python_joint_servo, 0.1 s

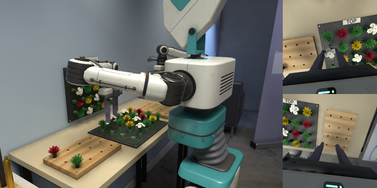R joints 94 61 -76 112 99 -105 47, 409 -283 170, 1 0 -100, 10 -99 0, 53. L joints 103 35 -100 104 99 -85 73, 441 135 98, 0 0 -100, 9 -100 0, 45. Torso joints 363. Base. Camera -281 837 489, 58 -77 -25, -80 -60 0
right.servo_j([1.643, 1.058, -1.323, 1.955, 1.723, -1.838, 0.820])
right.gripper.move(0.053)
left.servo_j([1.789, 0.615, -1.750, 1.819, 1.730, -1.477, 1.275])
left.gripper.move(0.045)
torso.move(0.363)
base.move(0.000, 0.000, 0.000)

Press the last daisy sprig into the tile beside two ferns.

left.servo_j([1.756, 0.614, -1.765, 1.823, 1.695, -1.449, 1.281])
left.gripper.move(0.042)
